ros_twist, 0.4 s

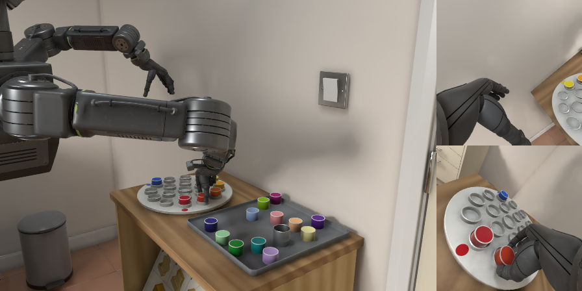R 518 -73 33, 0 0 -100, 26 97 0, 20, tips 13 17 104, 13 62 105, 6 37 53, -8 34 48, -18 34 43. L 535 216 303, 0 0 -100, -100 0 0, 81, tips 13 10 103, 18 -89 104, 3 -90 105, -11 -90 102, -24 -88 86. Base. Camera -52 -960 481, 55 79 -27, 82 -58 -1

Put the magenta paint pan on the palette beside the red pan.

right_twist: {linear: {x: 0.051, y: -0.030, z: 0.060}, angular: {x: -0.04, y: -0.06, z: -0.09}}
right_gripper: {position: 0.028}
right_thumb: {thumb_x: -0.001, thumb_y: -0.015, thumb_z: 0.000}
right_index: {index_x: 0.000, index_y: 0.010, index_z: 0.000}
right_middle: {middle_x: 0.000, middle_y: 0.000, middle_z: 0.013}
right_ring: {ring_x: 0.000, ring_y: 0.003, ring_z: 0.010}
right_little: {little_x: -0.001, little_y: -0.003, little_z: 0.010}
left_twist: {linear: {x: 0.000, y: 0.000, z: 0.000}, angular: {x: 0.00, y: 0.00, z: 0.00}}
left_gripper: {position: 0.081}
left_thumb: {thumb_x: 0.000, thumb_y: 0.000, thumb_z: 0.000}
left_index: {index_x: 0.000, index_y: 0.000, index_z: 0.000}
left_middle: {middle_x: 0.000, middle_y: 0.000, middle_z: 0.000}
left_ring: {ring_x: 0.000, ring_y: 0.000, ring_z: 0.000}
left_little: {little_x: 0.000, little_y: 0.000, little_z: 0.000}
cmd_vel: {linear: {x: 0.000, y: 0.000}, angular: {z: 0.000}}
